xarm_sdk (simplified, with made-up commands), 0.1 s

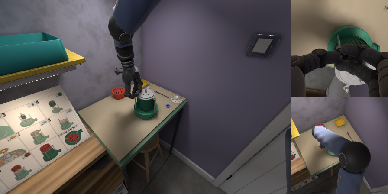R 668 -32 161, 2 -13 -99, 83 -54 9, 0, tips 0 -10 159, 15 12 161, -15 3 157. Base. Head -8 36. Camera 142 -14 535, 80 -12 -59, -15 -99 0
arm.set_servo_cartesian([668.5, -31.6, 161.0, 175.0, 5.4, 56.4])
arm.set_gripper_position(0)
arm.move_thumb(0.0, -10.2, 158.9)
arm.move_index(15.2, 12.1, 161.2)
arm.move_middle(-15.2, 3.0, 157.1)
base.move(0.0, 0.0, 0.0)
head.move(-8.4, 36.2)

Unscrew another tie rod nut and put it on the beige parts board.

arm.set_servo_cartesian([668.2, -34.4, 161.7, 175.1, 5.4, 56.4])
arm.move_thumb(0.0, -8.7, 157.9)
arm.move_index(15.2, 10.1, 160.3)
arm.move_middle(-15.2, 3.5, 156.6)
base.move(0.3, 0.0, 0.0)
head.move(-8.3, 36.2)
